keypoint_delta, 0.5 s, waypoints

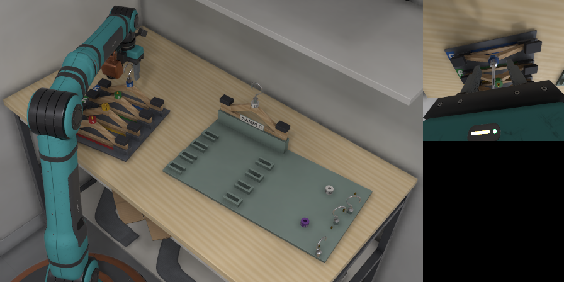R -264 1229 1611, 0 100 0, 91 0 -42, 56. Camera 1376, 2 69 72, 100 -3 0

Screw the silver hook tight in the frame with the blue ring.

R500499500566500543432499455
